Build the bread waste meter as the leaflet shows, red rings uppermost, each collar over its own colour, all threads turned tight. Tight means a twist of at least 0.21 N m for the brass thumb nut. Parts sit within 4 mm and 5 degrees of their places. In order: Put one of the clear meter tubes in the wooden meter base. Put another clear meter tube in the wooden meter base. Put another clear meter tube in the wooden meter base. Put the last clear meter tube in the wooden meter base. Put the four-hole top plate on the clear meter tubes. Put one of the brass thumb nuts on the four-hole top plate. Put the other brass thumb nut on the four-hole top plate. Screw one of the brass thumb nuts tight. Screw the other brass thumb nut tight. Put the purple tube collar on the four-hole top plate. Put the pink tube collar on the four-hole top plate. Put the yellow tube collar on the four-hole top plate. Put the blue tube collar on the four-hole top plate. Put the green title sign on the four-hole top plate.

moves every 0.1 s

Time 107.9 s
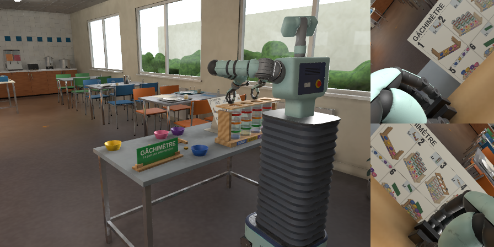C515 R633591782504600495435506576015t512526604i516553605m503554605e721550762 L580591738504600495564493423016t512474604i520446605m502446605e544527669

R501500497 L500500497i495515494
R503500498 L501500497t503469485i498519492m501509497
R503500499 L502500498
R502500500 L501500500
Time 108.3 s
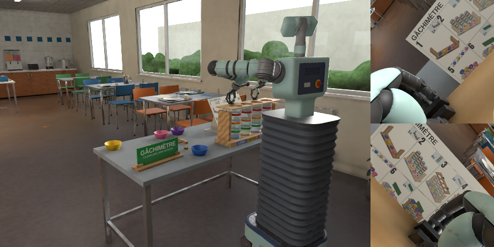C515 R633592782504600495435506576015t512526604i516553605m503554605e721551761 L581592738504600495564493423016t511474603i519446605m502446605e544528669

R501500501 L499500500
hold
R500499498 L499499497
Rt500530485m501490495 L499499497
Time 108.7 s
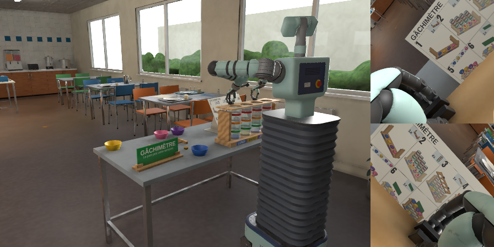C515 R633593782504600495435506576015t512526604i516553605m503554605e721551761 L580593738504600495564493423016t511474604i519446605m502446605e544528669

hold
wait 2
R502500499 L500500498
R501503499501500500500 L500503498501500501500
R501504499 L499504498
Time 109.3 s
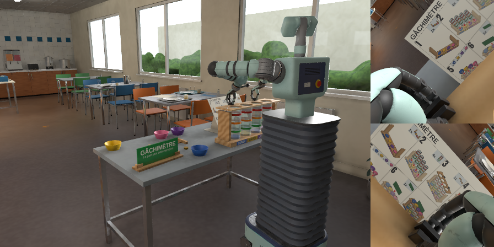C515 R633594782504600495435506576015t511526604i516553605m503554604e721552761 L580594738504600495564494423016t511474604i519446605m502446605e544529669

R502503499501500500500 L499503498t504470485i498520492m501510496
R502503499 L500503498501500500500
R501503499501500500500 L500503498
L500501498500500501500
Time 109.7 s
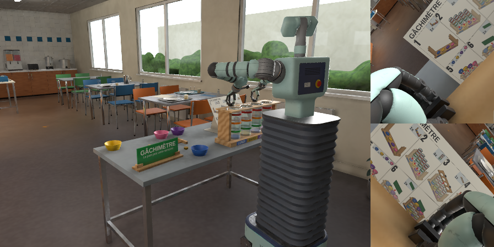C515 R633596782503600497435504576015t511526604i516553605m503554604e721554761 L580596738503600497564496423016t511474604i518446605m501446605e544531669

R501499499500500500500 Li499521491
hold
hold
R500498499
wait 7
R500498499500500500500t500523491i501483494m500492497 L500499498t503476490i498516494m501508497
R501499499t500508498i501495499m500497499 Lt501491497i499505498m501503499
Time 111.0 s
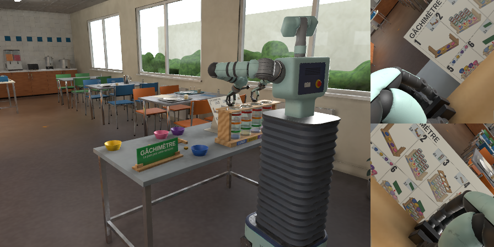C515 R633596782503600497436504576016t511525604i516553605m502554604e721554761 L580596738502600497564496423016t512474604i520446605m501446605e544531669

R502499499t500499500i500501500m500501500 Lt500501500i500499500m500499500
Ri499501500 Lt500501500i500499500m500499500
Rt499499500i499502500m500502500 Lt500501500i500499500m499498500
Rt499498500i499502500m500502500 Lt500502500i500498500m499498500
Rt500493500i500506500m500506500 Lt500506500i500495500m500494500
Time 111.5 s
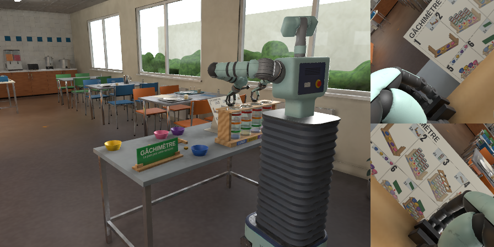C515 R633597782503600497436504576021t511523604i515557605m502557605e722554760 L580597738502600497564496423021t512476604i520443605m501443605e544531669

Rt501488500i501512500m501511500 Lt500512500i499488500m501489500
Rt501488500i502511500m501511500 Lt500513500i498489500m502489500
Rt501492500i502507500 Lm502493500
Lt501504501
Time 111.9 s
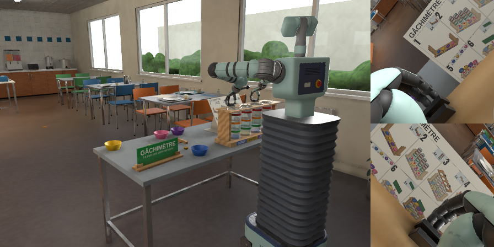C515 R633597782503600497436504576044t512511604i517568605m503568605e722554760 L580597738502600496564496423045t512489604i518432605m503432605e544531669

hold
hold
hold
R500497499 L500495499
R500489499 L499479499
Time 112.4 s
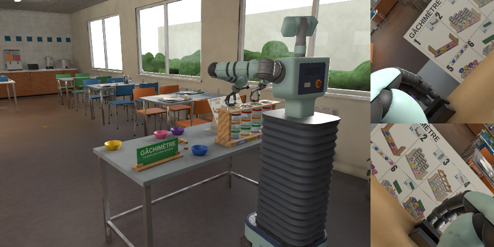C515 R633596782503600497435504576046t512510604i517568605m503569605e722554761 L580596738502600496564496423046t513490605i518431605m503431605e544530669

R502480499 L494465499500499500500
R506476498 L478472500500495500500
R512477498500501500500 L462489501500492500500
R519480498501502500500 L454507501501490500500
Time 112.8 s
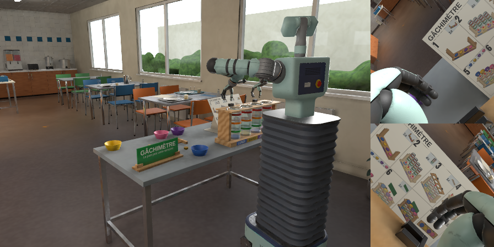C515 R636588782502600497436504577046t512510604i517569605m503569605e724548762 L571586738503600497569496428046t513490605i518431605m503431605e541524664

R525485499501502500500 L452518501501490501500
R527488499500502501500 L452522500500490501500
R528488499500503500500 L453523500500490501500
R528488499500503500500 L453523501501490501500
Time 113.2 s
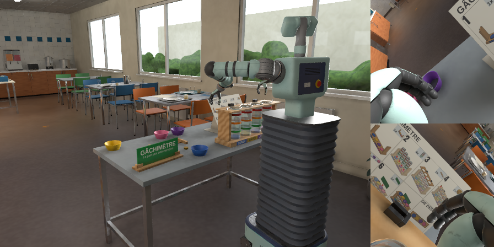C515 R647582782502600498439502579046t512510604i517569605m503569605e736543759 L549596738503600497579496439046t513490605i518431605m503431605e538530659

R528488498500502500500 L453524500501490501500
R528487498500502500500 L453525497501489501500
R528488499500503500500 L454525493501489501500
R527488499500503500500 L457526485501489501500e499512495
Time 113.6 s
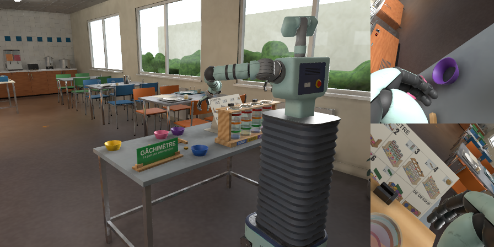C515 R660577782501600499442501581046t512510604i517569605m503569605e748535754 L528607737503600498588496453046t513490605i518431605m503431605e538537657

R527488498500502500500 L462527477501488502500
R528488498501502500500 L468527469501488502500
R528487499501502500500 L474526462501489501500
R525488498500502500500 L479524457500489501500
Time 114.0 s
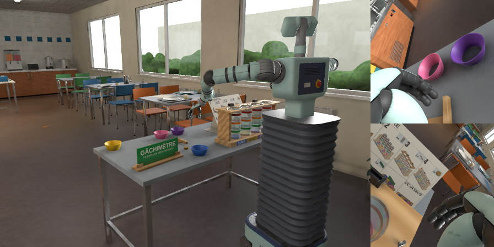C515 R672572782500600500444500583046t512510604i517569605m503569605e758526747 L514620724502600499595498470046t513490605i518431605m503431605e536542650

R522490498500502500500 L483523455500490501500
R519492499500502500500 L484523455501490500500
R515493499 L485524454500490500500
R508495499500501500500 L485523454500490501500e498505480
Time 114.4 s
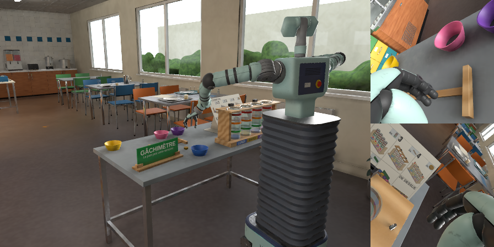C515 R680569782500600500447500585046t512510604i517569605m503569605e764516740 L507629706501600500599499483046t513490605i518431605m503431605e534545638

L485523454500490501500e499504481
L485523455500490500500
L486523457500490500500
L490525469500493501500
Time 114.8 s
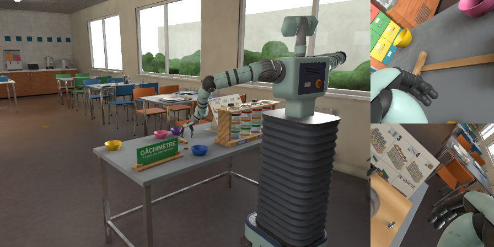C515 R681569782500600500447500585046t512510604i517569605m503569605e764516739 L500642684501600500600499500046t513490605i518431605m503431605e534548629

L495525483
L499515493500499500500
L500504498
hold
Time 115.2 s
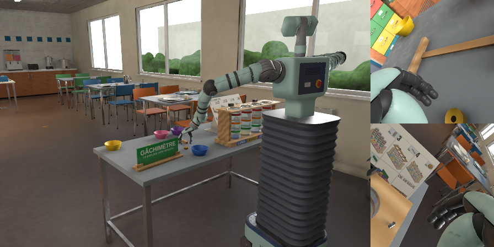C515 R681569782500600500447500585046t512510604i517569605m503569605e764516739 L499649679501600500600499504046t513490605i518431605m503431605e535552629

R501499499
hold
hold
L500507501
L501515502500500501500
